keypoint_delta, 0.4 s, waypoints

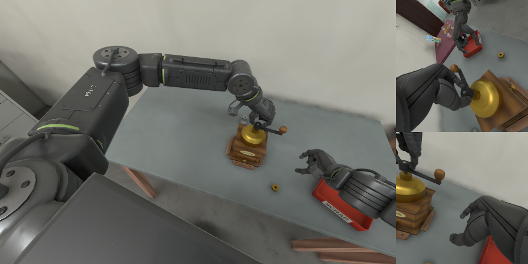R 332 490 227, -26 93 27, 50 -11 86, 25, tips 13 14 105, 13 65 105, 5 37 62, -8 34 55, -18 33 50. L 204 438 349, 6 98 16, -95 0 32, 9, tips 13 -25 104, 13 -56 106, 5 -37 58, -9 -33 52, -18 -33 47. Base. Camera 626, 0 81 58, 100 0 0

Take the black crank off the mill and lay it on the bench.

R527472499483480550498483527t500500500i500500500m500500500r500500499l501500500 L500461500508501497491501502t501492498i500509498m500500497r500499497l500498497 B500500500
